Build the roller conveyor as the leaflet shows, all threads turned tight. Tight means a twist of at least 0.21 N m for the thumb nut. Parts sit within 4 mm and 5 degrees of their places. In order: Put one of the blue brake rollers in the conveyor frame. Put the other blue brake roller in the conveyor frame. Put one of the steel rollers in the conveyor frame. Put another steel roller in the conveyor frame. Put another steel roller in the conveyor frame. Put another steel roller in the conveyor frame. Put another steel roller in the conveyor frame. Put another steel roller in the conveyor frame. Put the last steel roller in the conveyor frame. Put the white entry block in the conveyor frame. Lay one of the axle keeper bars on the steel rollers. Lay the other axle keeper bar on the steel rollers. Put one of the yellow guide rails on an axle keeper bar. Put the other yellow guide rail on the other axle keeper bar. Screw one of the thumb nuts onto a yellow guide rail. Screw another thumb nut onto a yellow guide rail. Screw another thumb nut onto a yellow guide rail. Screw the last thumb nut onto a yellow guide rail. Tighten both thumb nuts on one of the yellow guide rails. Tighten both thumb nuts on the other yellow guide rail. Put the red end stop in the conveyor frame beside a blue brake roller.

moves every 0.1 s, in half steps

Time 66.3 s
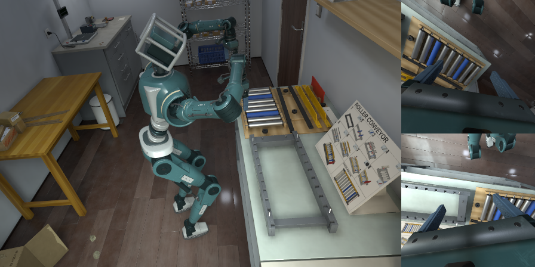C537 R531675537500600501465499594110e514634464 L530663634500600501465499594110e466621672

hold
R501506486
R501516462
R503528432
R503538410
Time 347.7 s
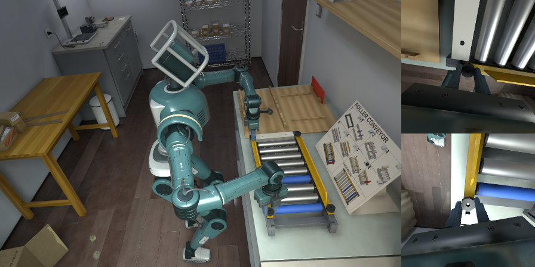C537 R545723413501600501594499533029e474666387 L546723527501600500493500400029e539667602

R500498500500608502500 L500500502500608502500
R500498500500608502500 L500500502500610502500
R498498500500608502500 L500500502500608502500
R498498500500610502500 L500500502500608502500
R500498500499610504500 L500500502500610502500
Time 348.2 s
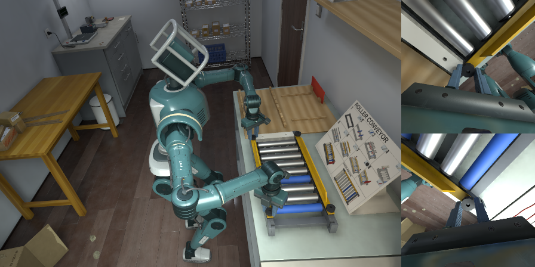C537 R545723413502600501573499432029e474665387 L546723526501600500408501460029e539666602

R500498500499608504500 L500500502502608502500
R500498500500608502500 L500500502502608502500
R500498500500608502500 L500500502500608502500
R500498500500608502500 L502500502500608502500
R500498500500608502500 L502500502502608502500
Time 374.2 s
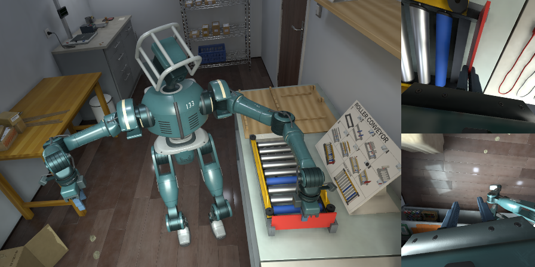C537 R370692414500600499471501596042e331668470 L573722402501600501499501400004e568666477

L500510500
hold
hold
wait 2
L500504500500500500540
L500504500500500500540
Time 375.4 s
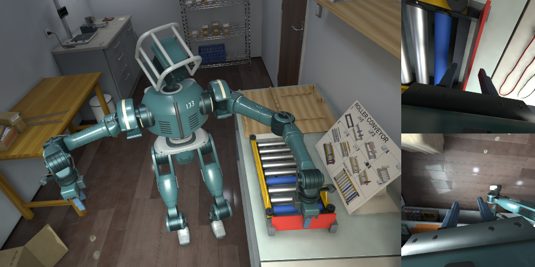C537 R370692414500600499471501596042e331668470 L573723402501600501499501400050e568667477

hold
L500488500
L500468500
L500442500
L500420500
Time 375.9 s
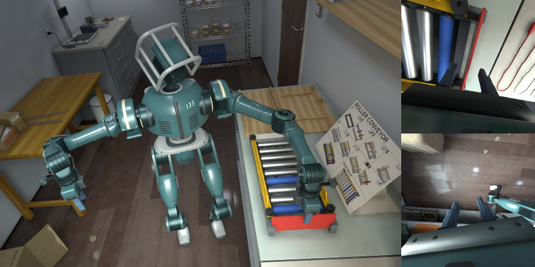C537 R371692414500600499471501596042e331668470 L573715402501600501499501400050e568664477

L500410500
L500410500502500501500
L502422501
L500440500
L500462500
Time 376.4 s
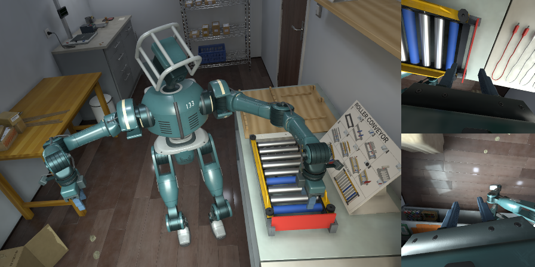C537 R371692414500600499471501596042e331668470 L573695402500600501499501400050e566655475

hold
hold
hold
L500500500
hold
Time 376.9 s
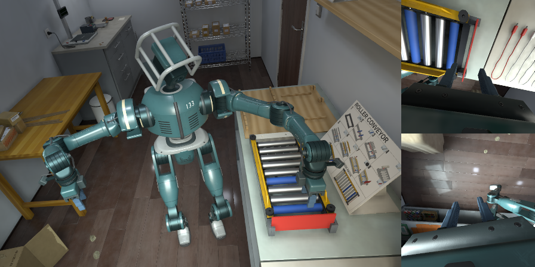C537 R371692414500600499471501596042e331668470 L573694402500600501499501400050e566654475

hold
hold
hold
hold
hold
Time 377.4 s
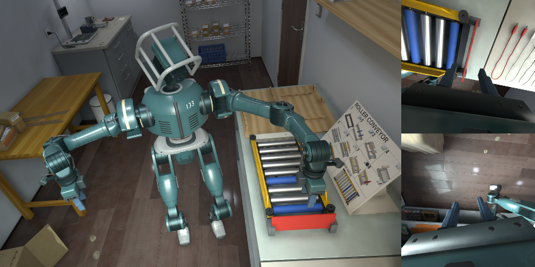C537 R371692414500600499471501596042e331668470 L573694402500600501499501400050e566653475

done
